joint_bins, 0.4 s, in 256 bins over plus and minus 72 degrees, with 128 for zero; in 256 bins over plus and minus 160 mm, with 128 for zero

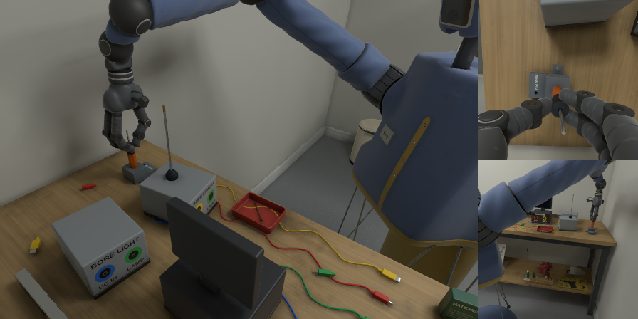R joints 125 15 -124 75 -73 37 99, 916 -89 122, 4 4 -100, 67 74 5, 9, tips 0 -18 175, 15 10 177, -15 16 178. Torso joints 467. Base. Camera 715 666 552, -13 -83 -55, -99 13 3

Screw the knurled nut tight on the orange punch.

128 128 129 128 127 126 149 0 128 128 128 128 129 130 128 126 127 127 128 128 128
